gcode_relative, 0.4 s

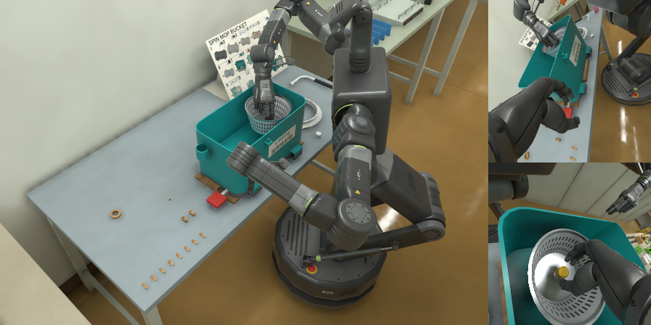R 329 -63 880, 0 -2 -100, -23 97 -2, 38, tips 15 20 125, 24 72 125, 7 72 125, -10 41 61, -21 40 55. L 330 328 925, 0 0 -100, -7 100 0, 40, tips 15 -19 125, 24 -74 125, 6 -74 125, -10 -40 66, -21 -39 59. Base. Camera 217 1160 1848, 12 -70 -71, -99 -16 0

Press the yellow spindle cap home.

T1 G91 G1 X0.0 Y0.0 Z0.0 A0.0 B0.0 C0.0 S36.8
T1 M100 (ring) 0.1 -1.2 4.9
T1 M100 (little) -0.5 0.2 2.9
